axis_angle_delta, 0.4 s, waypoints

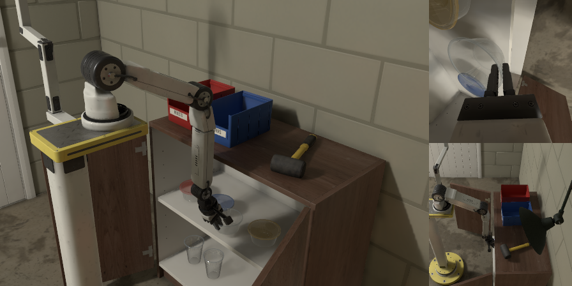R 493 -37 516, 41 -4 -91, -91 -9 -40, 8. Camera -426 -988 1477, 62 66 -43, 73 -68 1

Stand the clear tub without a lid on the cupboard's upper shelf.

position: 2.3 0.0 -2.2; rotation: -0.01 0.07 1.00 0.5; gripper: 0.5
